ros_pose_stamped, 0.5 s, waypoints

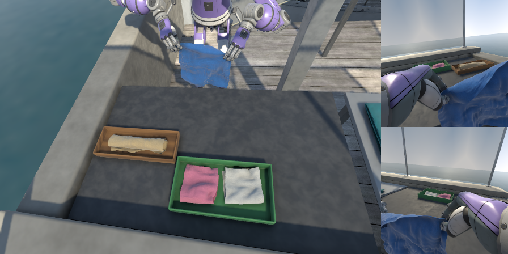R 490 -97 1031, 19 53 -83, 97 0 23, 0, tips 15 46 121, 22 56 125, 4 56 124, -13 53 122. L 489 130 979, 20 -50 -84, -97 0 -23, 0, tips 15 -45 122, 21 -58 125, 4 -59 125, -12 -54 122. Base. Camera 1306 142 1647, -51 -16 -85, -14 98 -11
right_pose: {position: {x: 0.4895, y: -0.0965, z: 1.0309}, orientation: {x: -0.651, y: -0.699, z: -0.272, w: 0.115}}
right_gripper: {position: 0.0000}
right_thumb: {thumb_x: 0.0149, thumb_y: 0.0460, thumb_z: 0.1213}
right_index: {index_x: 0.0222, index_y: 0.0562, index_z: 0.1245}
right_middle: {middle_x: 0.0042, middle_y: 0.0558, middle_z: 0.1239}
right_ring: {ring_x: -0.0127, ring_y: 0.0525, ring_z: 0.1220}
left_pose: {position: {x: 0.4892, y: 0.1305, z: 0.9793}, orientation: {x: 0.659, y: -0.698, z: 0.262, w: 0.103}}
left_gripper: {position: 0.0000}
left_thumb: {thumb_x: 0.0152, thumb_y: -0.0447, thumb_z: 0.1218}
left_index: {index_x: 0.0214, index_y: -0.0582, index_z: 0.1248}
left_middle: {middle_x: 0.0044, middle_y: -0.0586, middle_z: 0.1248}
left_ring: {ring_x: -0.0123, ring_y: -0.0544, ring_z: 0.1216}
base: {forward: 0.0000, left: 0.0000, turn_left: 0.000}

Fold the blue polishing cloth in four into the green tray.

right_pose: {position: {x: 0.5299, y: -0.0956, z: 1.0117}, orientation: {x: -0.645, y: -0.701, z: -0.295, w: 0.076}}
right_thumb: {thumb_x: 0.0181, thumb_y: 0.0613, thumb_z: 0.1135}
right_index: {index_x: 0.0206, index_y: 0.0444, index_z: 0.1197}
right_middle: {middle_x: 0.0045, middle_y: 0.0508, middle_z: 0.1218}
left_pose: {position: {x: 0.5248, y: 0.1313, z: 0.9605}, orientation: {x: 0.645, y: -0.704, z: 0.289, w: 0.071}}
left_thumb: {thumb_x: 0.0174, thumb_y: -0.0620, thumb_z: 0.1138}
left_index: {index_x: 0.0204, index_y: -0.0462, index_z: 0.1202}
left_middle: {middle_x: 0.0041, middle_y: -0.0524, middle_z: 0.1220}
left_ring: {ring_x: -0.0124, ring_y: -0.0543, ring_z: 0.1217}
base: {forward: 0.0001, left: 0.0001, turn_left: 0.000}
